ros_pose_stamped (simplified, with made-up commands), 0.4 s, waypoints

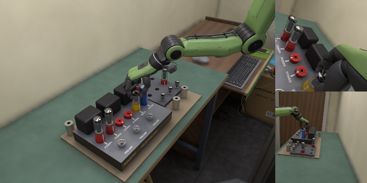R 495 -254 138, 9 -2 -100, 97 -23 10, 20, tips 14 29 123, 25 64 125, 5 65 125, -10 43 56. Base. Camera 635 434 653, -17 -80 -58, -98 22 -1
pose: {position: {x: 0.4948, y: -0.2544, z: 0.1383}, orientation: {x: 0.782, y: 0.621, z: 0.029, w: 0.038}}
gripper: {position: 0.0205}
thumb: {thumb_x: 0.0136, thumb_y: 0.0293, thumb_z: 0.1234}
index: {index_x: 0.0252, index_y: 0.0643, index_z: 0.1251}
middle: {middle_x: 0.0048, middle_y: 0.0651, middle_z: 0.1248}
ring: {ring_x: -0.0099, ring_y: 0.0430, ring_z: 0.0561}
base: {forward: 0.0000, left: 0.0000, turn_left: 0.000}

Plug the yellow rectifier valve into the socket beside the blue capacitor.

pose: {position: {x: 0.4943, y: -0.2539, z: 0.1389}, orientation: {x: 0.782, y: 0.621, z: 0.029, w: 0.038}}
gripper: {position: 0.0308}
thumb: {thumb_x: 0.0139, thumb_y: 0.0224, thumb_z: 0.1239}
index: {index_x: 0.0249, index_y: 0.0712, index_z: 0.1252}
middle: {middle_x: 0.0049, middle_y: 0.0720, middle_z: 0.1249}
ring: {ring_x: -0.0099, ring_y: 0.0420, ring_z: 0.0581}
base: {forward: -0.0001, left: 0.0000, turn_left: 0.000}
